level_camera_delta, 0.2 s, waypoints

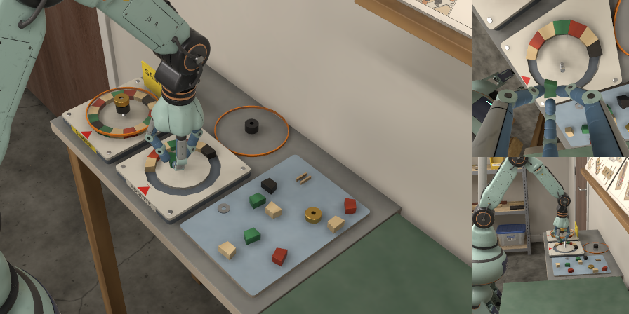R -119 917 950, -10 99 -3, 96 9 -28, 18, tips 0 -18 146, 15 10 145, -12 7 143. Base. Camera 1002, 0 69 72, 100 1 0

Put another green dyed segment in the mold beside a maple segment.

R461518511501491504485t500504499i497495498m500500500
